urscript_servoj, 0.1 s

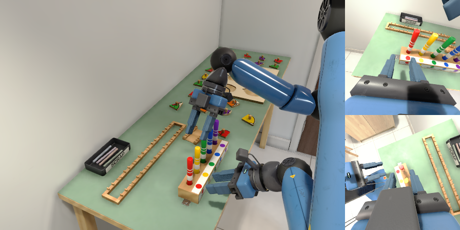R joints -39 21 96 31 -99 -55, 416 196 212, -13 54 -83, 97 23 0, 40. L joints -51 -43 123 -59 -73 -90, 308 223 111, 77 35 -53, 41 -91 0, 40. Torso joints 707. Base. Camera -61 659 707, 66 -52 -54, -62 -78 -1
servoj([-0.6752, 0.3739, 1.6680, 0.5334, -1.7353, -0.9524]) # right
rq_move(146) # right
servoj([-0.8965, -0.7423, 2.1474, -1.0327, -1.2713, -1.5628]) # left
rq_move(147) # left
set_torso([0.707])
set_base([0.000, 0.000, 0.0000])

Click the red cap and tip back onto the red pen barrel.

servoj([-0.6753, 0.3731, 1.6678, 0.5330, -1.7349, -0.9523]) # right
servoj([-0.8978, -0.7396, 2.1446, -1.0351, -1.2740, -1.5609]) # left
set_base([0.000, 0.000, 0.0002])
